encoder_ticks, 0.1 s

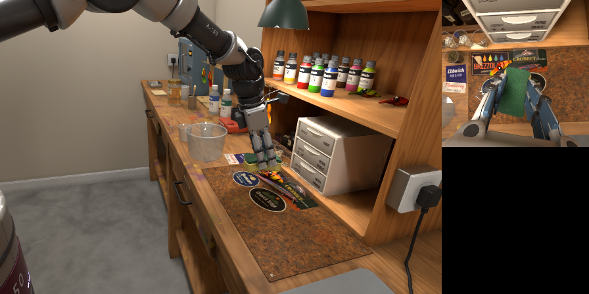R joints -19 58 63 -9 40 -139, 703 204 114, 35 1 -94, -25 -96 -10, 45. Torso joints 151. Camera 338 -399 432, 33 85 -40, 94 -34 6
1831,2705,2763,1940,2508,468,45,151

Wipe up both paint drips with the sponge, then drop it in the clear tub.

1793,2694,2757,1978,2517,372,44,151
